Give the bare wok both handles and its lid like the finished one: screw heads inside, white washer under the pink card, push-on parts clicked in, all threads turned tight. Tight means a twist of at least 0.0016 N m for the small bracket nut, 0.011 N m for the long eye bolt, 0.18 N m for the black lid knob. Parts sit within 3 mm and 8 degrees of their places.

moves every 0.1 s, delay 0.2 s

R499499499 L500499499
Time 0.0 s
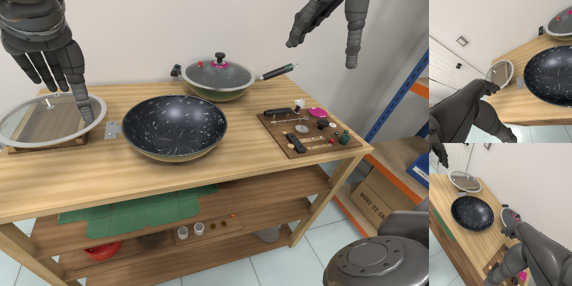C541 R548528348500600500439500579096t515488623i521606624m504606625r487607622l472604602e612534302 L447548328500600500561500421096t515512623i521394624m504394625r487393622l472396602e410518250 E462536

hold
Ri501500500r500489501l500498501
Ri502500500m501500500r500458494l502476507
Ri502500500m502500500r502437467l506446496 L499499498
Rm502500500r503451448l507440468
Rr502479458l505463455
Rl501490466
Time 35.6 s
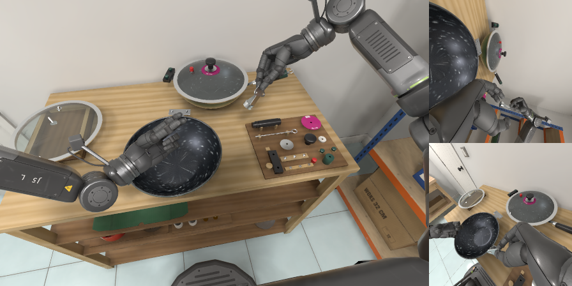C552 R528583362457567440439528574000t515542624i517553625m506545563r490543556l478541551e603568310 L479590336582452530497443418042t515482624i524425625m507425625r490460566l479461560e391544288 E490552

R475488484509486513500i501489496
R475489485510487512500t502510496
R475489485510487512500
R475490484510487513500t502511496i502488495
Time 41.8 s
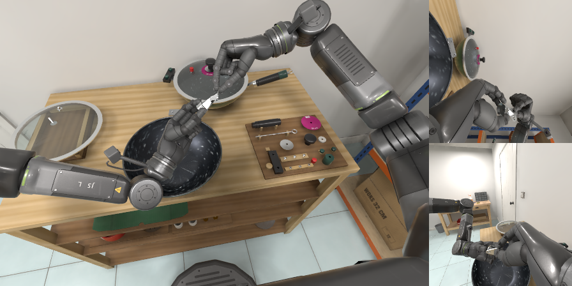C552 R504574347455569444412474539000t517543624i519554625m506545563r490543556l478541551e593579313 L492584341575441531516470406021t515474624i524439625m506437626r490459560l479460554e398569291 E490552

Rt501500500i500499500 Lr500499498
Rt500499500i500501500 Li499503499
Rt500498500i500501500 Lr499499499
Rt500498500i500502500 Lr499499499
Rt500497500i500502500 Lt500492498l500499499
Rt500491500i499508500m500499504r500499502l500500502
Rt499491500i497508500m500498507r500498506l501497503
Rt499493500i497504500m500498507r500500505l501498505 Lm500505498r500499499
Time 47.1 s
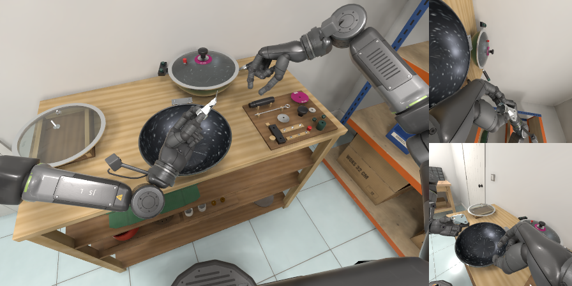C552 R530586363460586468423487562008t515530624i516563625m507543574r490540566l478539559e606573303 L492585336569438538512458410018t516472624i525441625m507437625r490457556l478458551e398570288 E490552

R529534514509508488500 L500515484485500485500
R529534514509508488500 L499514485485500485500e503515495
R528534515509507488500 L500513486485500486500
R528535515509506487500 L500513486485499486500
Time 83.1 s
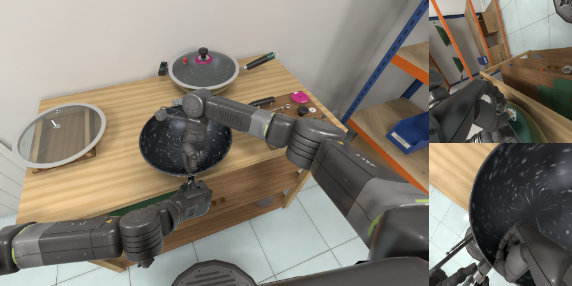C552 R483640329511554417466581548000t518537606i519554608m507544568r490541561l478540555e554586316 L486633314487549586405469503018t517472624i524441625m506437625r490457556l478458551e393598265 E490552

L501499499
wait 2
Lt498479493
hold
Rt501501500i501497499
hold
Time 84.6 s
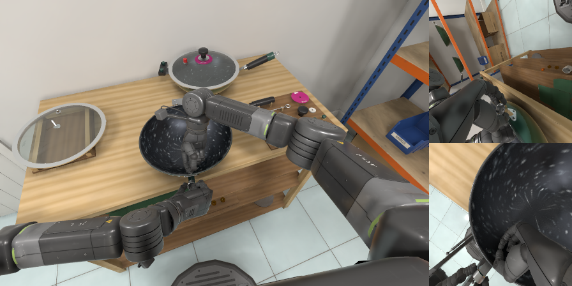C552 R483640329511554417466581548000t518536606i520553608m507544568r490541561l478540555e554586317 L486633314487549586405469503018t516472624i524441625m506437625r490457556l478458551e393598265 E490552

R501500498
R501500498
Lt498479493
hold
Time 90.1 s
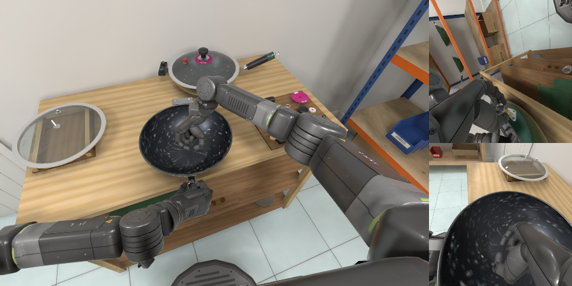C552 R483642353517589457407528522007t517531606i518563608m507544574r490540566l478539560e553584317 L486632314487549586405469503018t515472624i524441625m506437625r490457556l478458551e393598265 E490552

R502502513509484512500
R502503513508485512500
R502510510507488509500
R501516506505492506500
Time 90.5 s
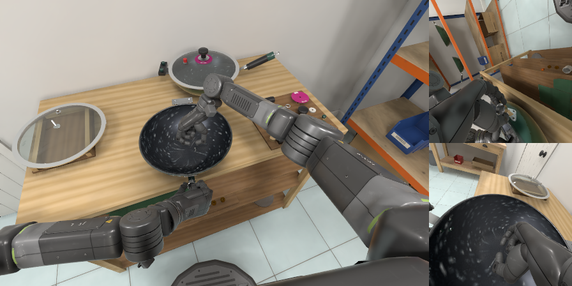C552 R483643360509596472400510502007t517531606i518563608m507544574r490540566l478539560e552585317 L486632314487549586405469503018t515472624i524441625m506437625r490457556l478458551e393598265 E490552

R501516502502496503500
R500511500
R500506499
hold
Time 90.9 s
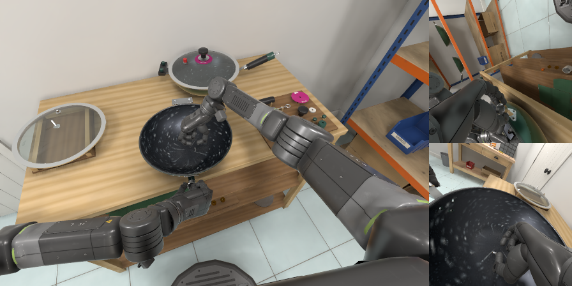C552 R483649363502598479401500489007t517531606i518563608m507544574r490540566l478539560e546586316 L486632314487549586405469503018t515472624i524441625m506437625r490457556l478458551e393598265 E490552

hold
hold
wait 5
R502504499502500500500
R502509499504500501500
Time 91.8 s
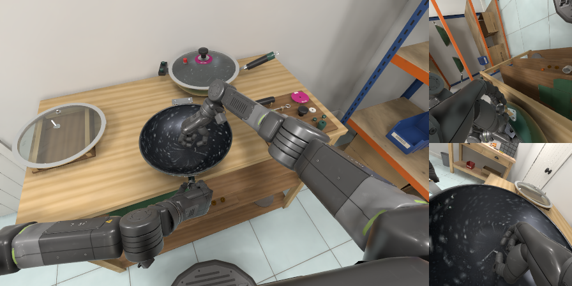C552 R483651363502598479401500489007t517531606i518563608m507544574r490540566l478539560e545586316 L486632314487549586405469503018t515472624i524441625m506437625r490457556l478458551e393598265 E490552

R501509499
R501506499
R500503499501500500500
hold
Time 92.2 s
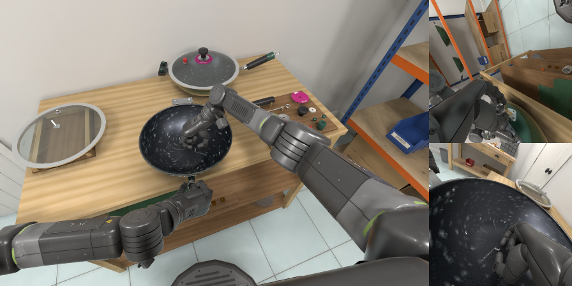C552 R483654363502598482401500489007t517531606i518563608m507544574r490540566l478539560e546588315 L486632314487549586405469503018t515472624i524441625m506437625r490457556l478458551e393598265 E490552

hold
hold
Rt500505500i500495500
hold
Ri501495500
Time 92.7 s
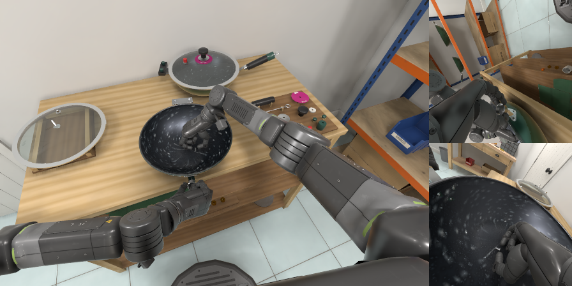C552 R483655363502599483401500489007t517531606i518563608m507544574r490540566l478539560e546588315 L486632314487549586405469503018t515472624i524441625m506437625r490457556l478458551e393598265 E490552

Ri501495500
Ri500495500
Rt500501500i500495500
R501499499t500498499i500499499
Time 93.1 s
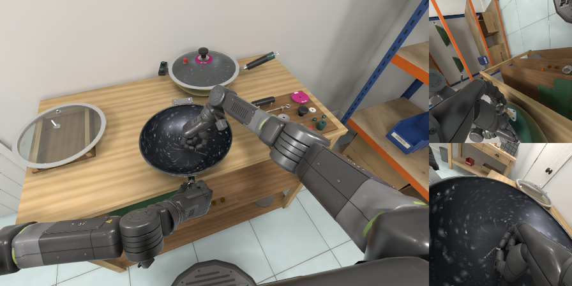C552 R483655363502599483401500489000t517536606i519556608m507544574r490540566l478539560e546588315 L486632314487549586405469503018t515472624i524441625m506437625r490457556l478458551e393598265 E490552

Rt501501498i501498498m500500498r500500498l501501498
R501500499t501502498m500500497r500500497
Ri500498499m500500497l501500497
Rt500503499m500500497r500500497l500500497
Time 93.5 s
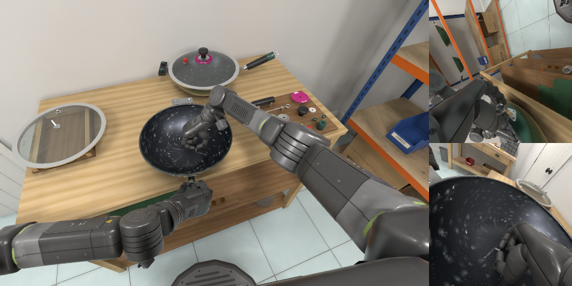C552 R484655363502599483401500489000t517535606i519554608m507544573r490540565l479539559e546588315 L486632314487549586405469503018t515472624i524441625m506437625r490457556l478458551e393598265 E490552

R500500498i500497499m500500497r500500497
Rt500503499m500500497l500500498
R501500499m500500497r500501498l500501498 Lt498478493m500514494
hold
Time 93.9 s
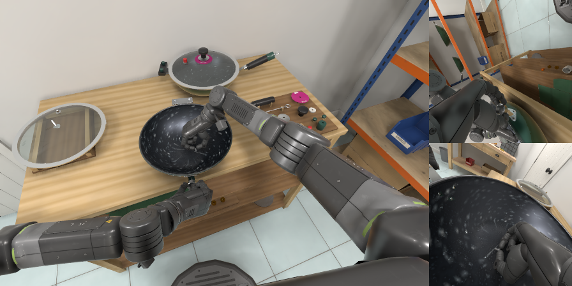C552 R483655363502599483401500489000t517535606i519554608m507544569r490540561l479539556e546588315 L486632314487549586405469503018t515472624i524441625m506437625r490457556l478458551e393598265 E490552

R501500499
hold
hold
hold
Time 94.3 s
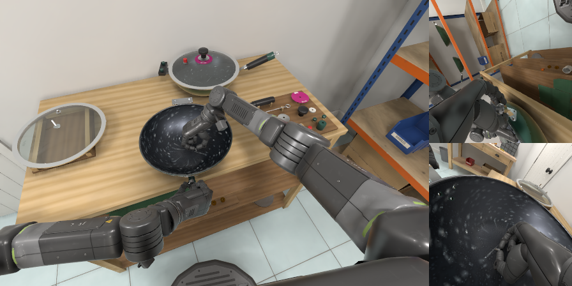C552 R484655363502599483401500489000t517535606i519554608m507544567r490541559l479540554e546588315 L486632314487549586405469503018t513472624i524441625m506436626r490457556l478458551e393598265 E490552

hold
hold
R501499499 Lt501479494m500516493
hold
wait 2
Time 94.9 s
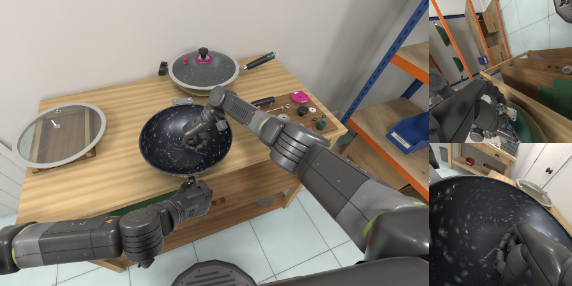C552 R484655363502599483401500489000t517535606i519554608m507544567r490541559l479540554e546588315 L486632314487549586405469503018t513472624i524441625m506436626r490457556l478458551e393598265 E490552

hold
hold
Lt502478493
hold
hold
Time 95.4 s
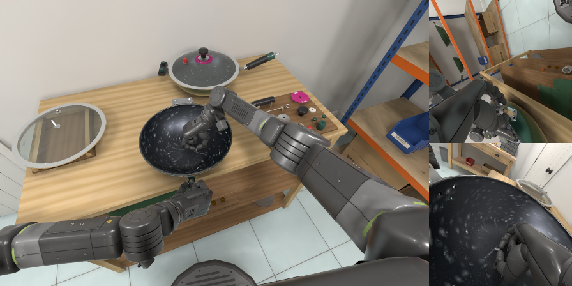C552 R484655363502599483401500489000t517535606i519554608m507544567r490541559l479540554e546588315 L486632314487549586405469503018t513473624i524441625m508437626r490457556l478458551e393598265 E490552

R500498499
R500496499
R500493499
R501491499 Lt503478493
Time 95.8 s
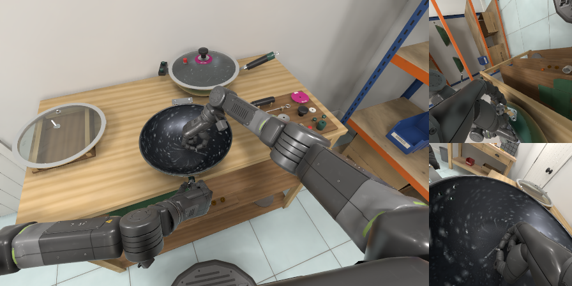C552 R484655363502599483401500489000t517535606i519554608m507544567r490541559l479540554e546588315 L486632314487549586405469503018t514472624i524441625m508437626r490457556l478458551e393598265 E490552

R501488499
R501486499
R500486500
R500489500
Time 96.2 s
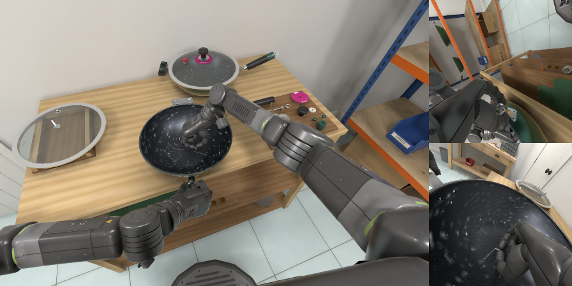C552 R484652363502599483401500489000t517535606i519554608m507544567r490541559l479540554e549588315 L486632314487549586405469503018t515472624i524441625m507437626r490457556l478458551e393598265 E490552

R500493499
hold
R501499499
hold
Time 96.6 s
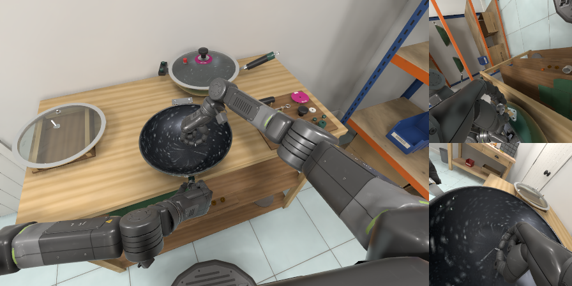C552 R483648363502599483401500489000t517535606i519554608m507544567r490541559l479540554e550587316 L486632314487549586405469503018t515472624i524441625m507437626r490457556l478458551e393598265 E490552

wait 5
R502498498501498501500 Lt502478493m498516492
R503496496502496502500
R506495495504494504500 L501499499
R507494494506492505500
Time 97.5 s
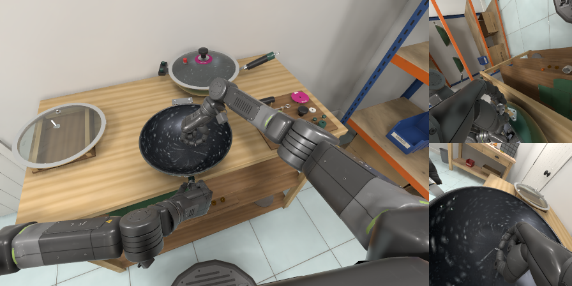C552 R484648363501599483401499488000t517535606i519554608m507544567r490541559l479540554e551587316 L486632314487549586405469503018t516472624i524441625m507437625r490457556l478458551e393598265 E490552

R509492493507489507500
R509491491508488508500
R510491490509487508500
R511491490510487508500
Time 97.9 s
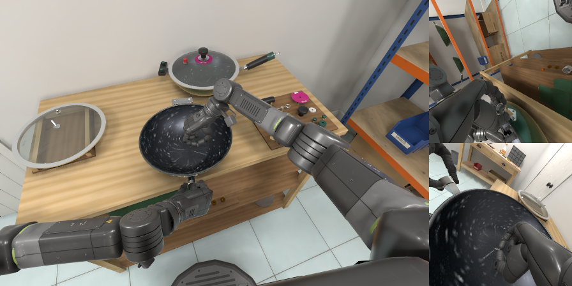C552 R486645361496600491403494476000t517535606i519554608m507544567r490541559l479540554e557590314 L486632314487549586405469503018t517473624i524441625m506438625r490457556l478458551e393598265 E490552

R511491491510487508500
R510492492510487508500
R510492491510487508500
R510491491510488508500
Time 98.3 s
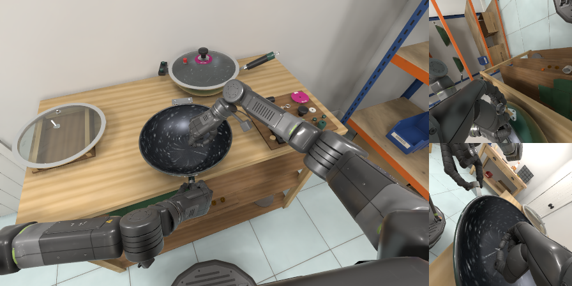C552 R490642358485599503410488458000t517535606i519554608m507544567r490541559l479540554e567593312 L486632314487549586405469503018t517473624i524441625m506438625r490457556l478458551e393598265 E490552

R510492491510488508500
R510492491511488508500e518501494
R510492491511488507500 Lt499478493m499515494
R510492492511488507500
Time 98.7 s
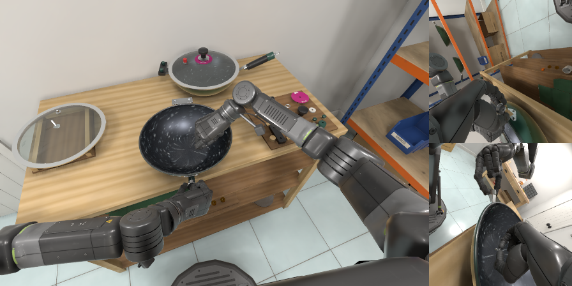C552 R493639355472595514421486440000t517535606i519554608m507544567r490541559l479540554e574595308 L486632314487549586405469503018t517473624i524441625m506438625r490457556l478458551e393598265 E490552

R509493491511488507500
R510493491512488507500
R509492492512488507500
R509493492510489506500
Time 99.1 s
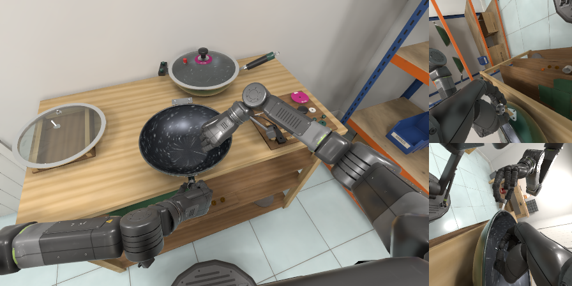C552 R497636352459588523434489425000t517535606i519554608m507544567r490541559l479540554e581596305 L486633314487549586405469503018t516472624i524441625m505437625r490457556l478458551e393598265 E490552

R509494492509490505500
R510495493508492504500
R511498493505495503500
R511499493502497501500
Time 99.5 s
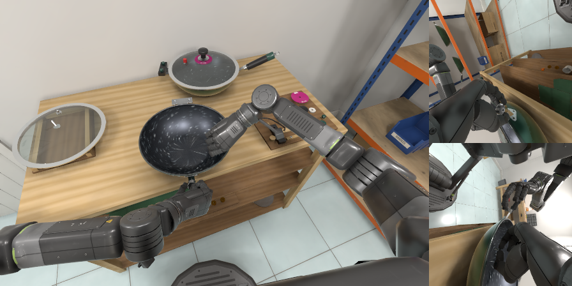C552 R500633349447580529448497415000t517535606i519554608m507544567r490541559l479540554e587596302 L486633314487549586405469503018t516472624i524441625m505437625r490457556l478458551e393598265 E490552

R509500493
R507500496
R504500497
R503499498
